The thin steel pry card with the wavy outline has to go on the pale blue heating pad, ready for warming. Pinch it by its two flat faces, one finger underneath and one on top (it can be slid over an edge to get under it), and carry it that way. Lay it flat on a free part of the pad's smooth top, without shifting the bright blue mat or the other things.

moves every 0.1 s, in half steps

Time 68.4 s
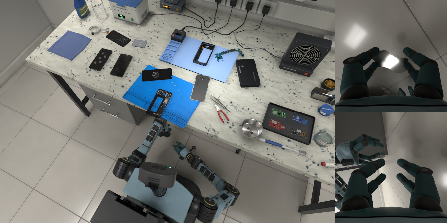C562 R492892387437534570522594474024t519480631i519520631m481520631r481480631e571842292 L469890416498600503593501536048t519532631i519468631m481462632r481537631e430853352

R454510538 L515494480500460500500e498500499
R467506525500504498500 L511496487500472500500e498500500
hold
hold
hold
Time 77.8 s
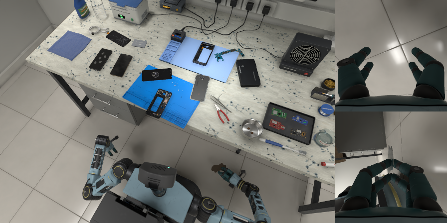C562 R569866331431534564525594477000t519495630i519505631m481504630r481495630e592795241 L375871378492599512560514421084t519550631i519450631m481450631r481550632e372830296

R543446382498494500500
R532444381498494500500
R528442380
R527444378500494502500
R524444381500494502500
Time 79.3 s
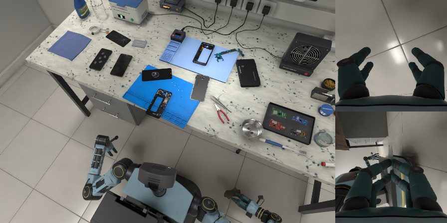C562 R580847290428534560527594478000t519495630i519505630m481504630r481495630e576778220 L375870377491599512560514421084t519550631i519450631m481450631r481550632e372830296

R500486500e500488500 L500488500e500488500
R500478500e500478500 L500478500e502478500
R500470500e502468501 L500470500e501468498
R500462500e502462501 L500462500e501460498
R500454500e500454502 L500454500e500452498
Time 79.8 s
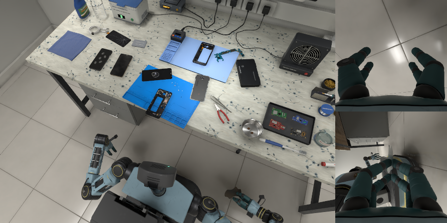C562 R580841290428534560527594478000t519495630i519505630m481504630r481495630e576774220 L375865377491599512560514421084t519550631i519450631m481450631r481550632e372826296

R500444500e500446500 L500446500e500446500
R500438500e498440499 L500438500e498442500
R500430500e495438497 L500432500e499442502
R500432500e495440497 L500432500e499442502
R500434500e498440499 L500436500e498442500
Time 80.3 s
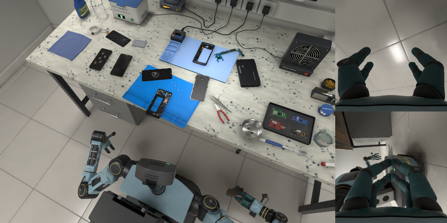C562 R580828290428534560527594478000t519495630i519505630m481504630r481495630e575762220 L375852377491599512560514421084t519550631i519450631m481450631r481550632e372814297

R500440500t500526483e500442500 L500442500e500444500
R500444500e500444502 L500444500e500444500
R500448500e502446501 L500448500e500446500
R500446500e500448500 L500446500e500446500
R500448500e500448500 L500448500e500446500
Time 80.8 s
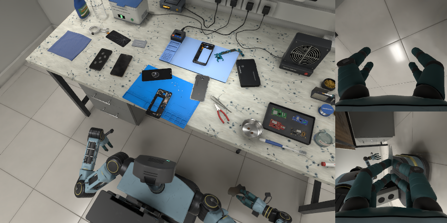C562 R580817290428534560527594478000t519495630i519505630m481504630r481495630e575751220 L375841377491599512560514421084t519550631i519450631m481450631r481550632e372803297

R500444500e500446500 L500446500e500446500
R500446500e500446500 L500446500e500446500
R500446500e500446500 L500446500e500446500
R498446500e502446500 L500448500e500446500
R498448500e502446501 L500448502e500446500
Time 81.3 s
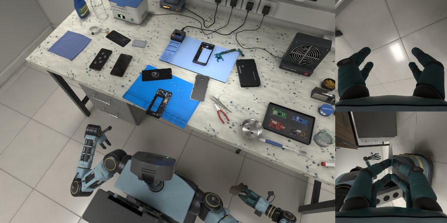C562 R580806290428534560527594478000t519495630i519505630m481504630r481495630e575740219 L375830377491599512560514421084t519550631i519450631m481450631r481550632e371792297

R500444502e500444500 L500444500e500444500
R500444500e500446500 L500444500e500444500
R500444500e500446500 L500444500e500444498
R500446500e500446500 L500448500e500444500
R500446500e502446501 L500448500e502446500
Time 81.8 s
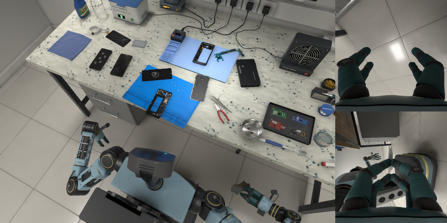C562 R580795290428534560527594478000t519495630i519505630m481504630r481495630e575729219 L375819377491599512560514421084t519550631i519450631m481450631r481550632e371781297

R500442500e500444500 L500444500e500444500
R500442500e500444500 L500444500e500444500
R498444500e500444500 L498446500e500444500
R498444500e500444500 L498444500e500444500
R500442500e500444500 L500442500e500444500
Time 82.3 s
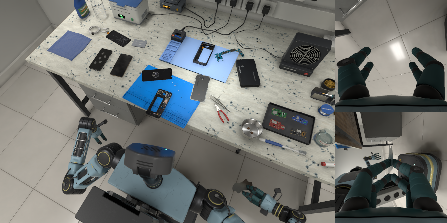C562 R580784290428534560527594478000t519495630i519505630m481504630r481495630e575717219 L375807377491599512560514421084t519550631i519450631m481450631r481550632e372770297

R500444500e500444502 L500444500e500444500
R500444500e500444500 L500444502e500444500
R500444500e502444501 L500444500e500442500
R500444500i501458458e502444501 L500444500e500442500
R500442500e500444500 L500442500e500444500
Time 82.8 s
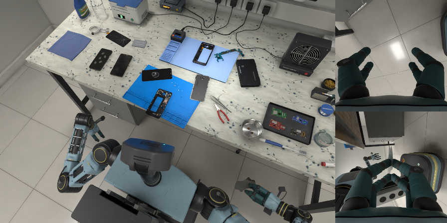C562 R580772290428534560527594478000t519495630i519505630m481504630r481495630e575706220 L375796377491599512560514421084t519550631i519450631m481450631r481550632e372758297

R500442500e500444500 L500444500e500444500
R499442502e500444500 L500444500e500444500
R499444502e500444500 L500444500e500444500
R500446500e502446501 L500446500e500444500
R500444500i501458457e500444500 L498444500e500444500
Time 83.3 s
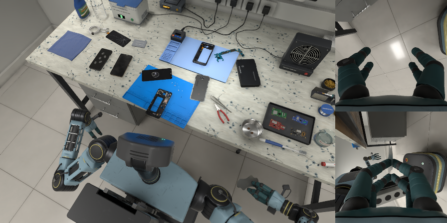C562 R580761290428534560527594478000t519495630i519505630m481504630r481495630e575694220 L375784377491599512560514421084t519550631i519450631m481450631r481550632e372747297

R500444500e500444500 L498444500e500444500
R500444500e500444500 L498446500e500444500
R500448500e502446501 L500450500e501444498
R500454500e505448503 L500454500e501444498
R500460500e505454503 L500462500e501450498
